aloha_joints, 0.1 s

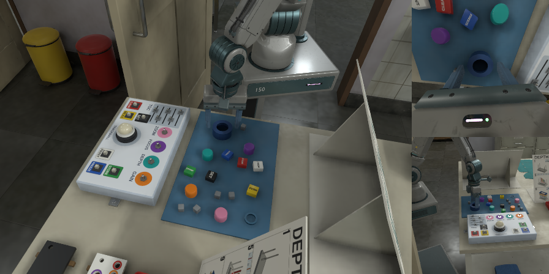R joints 2 27 -43 128 31 36 -58, 358 -241 42, 0 0 -100, -18 -98 0, 71. Torso joints 479. Camera 959 -401 645, -67 12 -73, 17 99 1
[0.041, 0.469, -0.748, 2.234, 0.548, 0.626, -1.009, 0.64, 0.479]

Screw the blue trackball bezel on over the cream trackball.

[0.077, 0.500, -0.706, 2.240, 0.587, 0.592, -1.043, 0.64, 0.479]
